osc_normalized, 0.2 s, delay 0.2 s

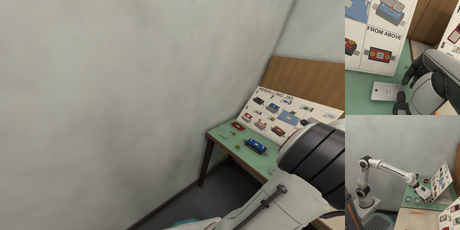R 294 -615 45, 19 4 -98, 3 -100 -4, 7, tips 25 46 154, 25 86 156, 9 62 105, -14 57 93, -30 55 84. Base. Camera 27 139 589, 82 -14 -56, -17 -99 0

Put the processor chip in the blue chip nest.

[-0.009, -0.243, -0.015, 0.009, 0.003, -0.066, 0.90, 0.000, 0.000, 0.000, 0.000, 0.000, 0.000, 0.000, 0.000, 0.000, 0.000, 0.000, 0.000, 0.001, -0.001, -0.006, 0.000, 0.000, 0.000]
